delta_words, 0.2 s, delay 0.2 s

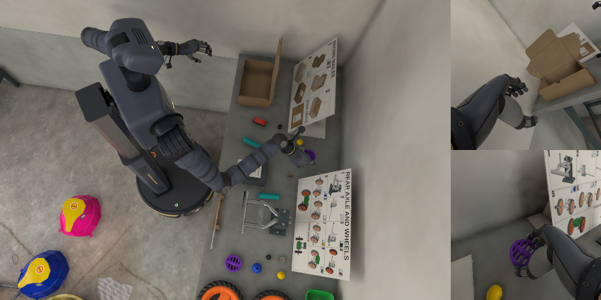R 393 1326 468, 46 83 32, 57 0 -82, 40, tips 15 10 124, 15 84 125, 6 45 63, -10 42 56, -22 42 51. L -110 1231 974, 64 77 9, -76 64 -10, 60, tips 15 -9 125, 21 -84 125, 4 -84 125, -12 -85 122, -28 -87 109. Base. Camera 1386, 0 94 35, 100 0 0

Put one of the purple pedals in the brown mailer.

R left 50 up 23 away 39 ccw 6 close 15t500514499i501488499m500499501r500499501l501500500 L right 0 open 1t500500500i500500500m500499500r500500500 B500500500
